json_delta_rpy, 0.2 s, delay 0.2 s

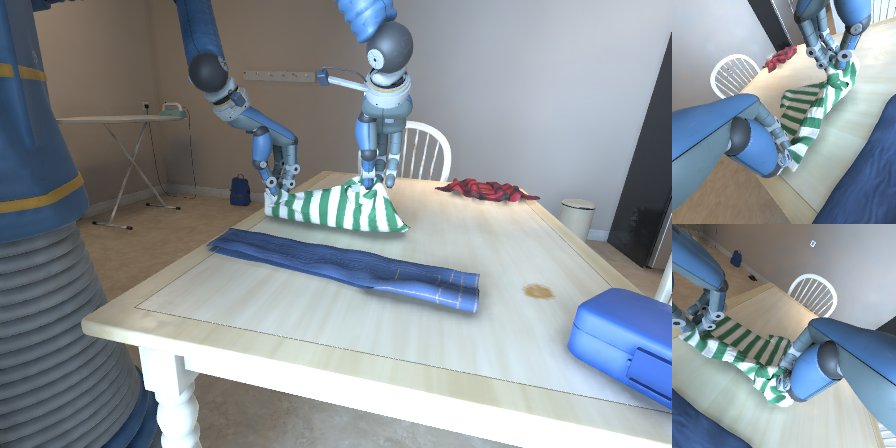R 778 -334 153, 4 5 -100, 66 75 6, 0, tips 29 68 195, 37 92 200, 8 87 198, -22 85 194. L 613 -144 104, 5 1 -100, -97 -22 -5, 0, tips 30 -70 194, 37 -95 200, 8 -94 199, -22 -89 194. Camera 257 -1018 325, 50 80 -32, 85 -52 5

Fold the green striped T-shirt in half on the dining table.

{"right": {"position": {"x": 19.0, "y": 16.7, "z": 0.9}, "rotation": {"roll": 1.2, "pitch": -2.5, "yaw": -0.9}}, "left": {"position": {"x": 8.3, "y": 11.6, "z": -2.0}, "rotation": {"roll": -0.9, "pitch": 3.6, "yaw": 7.5}, "ring": {"ring_x": 0.0, "ring_y": 0.9, "ring_z": 0.0}}}
